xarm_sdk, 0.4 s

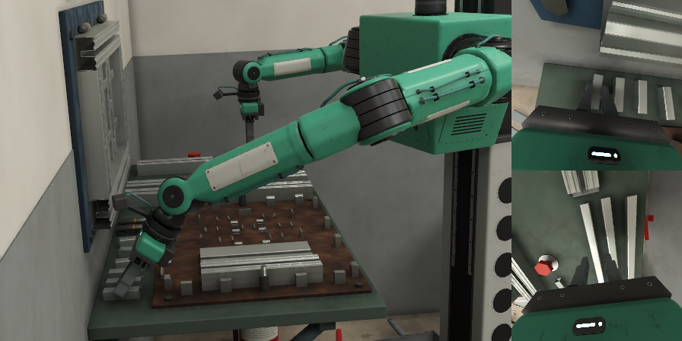R 266 -597 76, 0 1 -100, -32 -95 -1, 31. L 848 166 16, 54 -22 -81, -36 -93 1, 18. Base. Camera 1105 1434 563, -37 -89 -26, -92 40 -4
right.set_servo_cartesian([266.5, -596.7, 75.5, -179.6, -0.1, -18.5])
right.set_gripper_position(239)
left.set_servo_cartesian([847.6, 165.6, 16.2, 179.5, -35.8, -20.9])
left.set_gripper_position(136)
base.move(0.0, 0.0, 0.0)

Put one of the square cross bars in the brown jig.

right.set_servo_cartesian([235.8, -672.4, 68.8, -180.2, 0.1, -19.0])
left.set_servo_cartesian([847.8, 165.5, 16.4, 179.5, -35.9, -20.8])
left.set_gripper_position(74)
base.move(-0.1, -0.1, 0.0)
